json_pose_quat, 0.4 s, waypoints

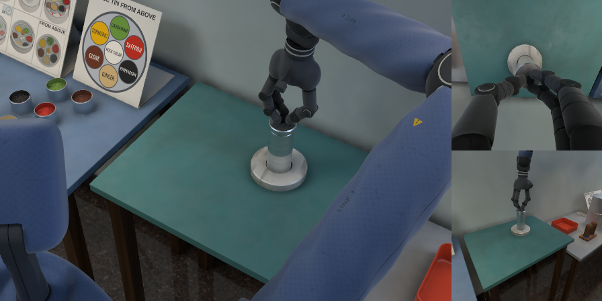R 783 4 185, 0 7 -100, -1 100 7, 3, tips 0 -12 176, 15 15 178, -15 12 178. Base. Camera -198 -440 1150, 60 37 -71, 53 -85 1
{"arm": {"position": [0.783, 0.004, 0.185], "rotation": [0.001, -0.003, 0.999, 0.036], "gripper": 0.003, "thumb": [0.000, -0.012, 0.176], "index": [0.015, 0.015, 0.178], "middle": [-0.015, 0.012, 0.178]}, "base": [0.000, 0.000, 0.000]}

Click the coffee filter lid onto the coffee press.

{"arm": {"position": [0.783, 0.004, 0.174], "gripper": 0.000, "thumb": [0.000, -0.003, 0.172], "index": [0.015, 0.007, 0.175], "middle": [-0.015, 0.005, 0.175]}}
